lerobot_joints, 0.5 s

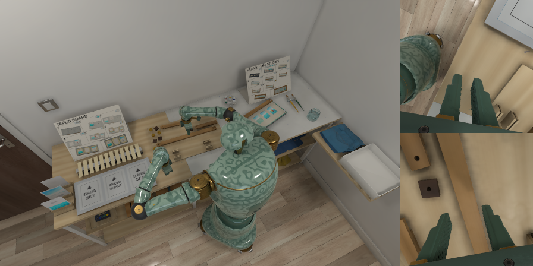R joints 94 -1 -79 59 118 -118 26, 572 28 80, -1 0 -100, -96 29 1, 42. L joints 81 82 -56 139 143 -126 13, 343 329 146, 0 0 -100, 100 2 0, 14. Torso joints 246. Base. Camera -263 477 1382, 48 -32 -82, -57 -82 -1
{"right_j1.pos": 94.0, "right_j2.pos": -1.5, "right_j3.pos": -78.9, "right_j4.pos": 59.3, "right_j5.pos": 117.5, "right_j6.pos": -117.9, "right_j7.pos": 26.0, "right_grip.pos": 38, "left_j1.pos": 81.4, "left_j2.pos": 81.8, "left_j3.pos": -56.3, "left_j4.pos": 138.7, "left_j5.pos": 142.6, "left_j6.pos": -126.3, "left_j7.pos": 12.8, "left_grip.pos": 13, "t1.pos": 246.4, "forward.pos": 0.0, "left.pos": 0.0, "turn_left.pos": 0.0}

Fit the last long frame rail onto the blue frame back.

{"right_j1.pos": 93.2, "right_j2.pos": -4.0, "right_j3.pos": -78.8, "right_j4.pos": 56.2, "right_j5.pos": 115.8, "right_j6.pos": -116.9, "right_j7.pos": 23.7, "right_grip.pos": 38, "left_j1.pos": 81.4, "left_j2.pos": 81.9, "left_j3.pos": -56.2, "left_j4.pos": 138.7, "left_j5.pos": 142.7, "left_j6.pos": -126.2, "left_j7.pos": 12.7, "left_grip.pos": 13, "t1.pos": 246.3, "forward.pos": 0.0, "left.pos": 0.0, "turn_left.pos": 0.0}
